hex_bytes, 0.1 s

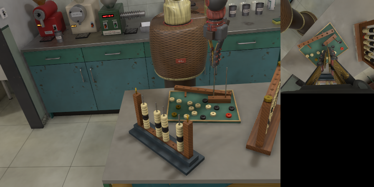R 277 546 1040, 1 100 0, 69 0 -72, 3. Base. Camera 781, -7 54 84, 99 12 0

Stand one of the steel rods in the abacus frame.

7CD80D7B7800800800FFD800800800
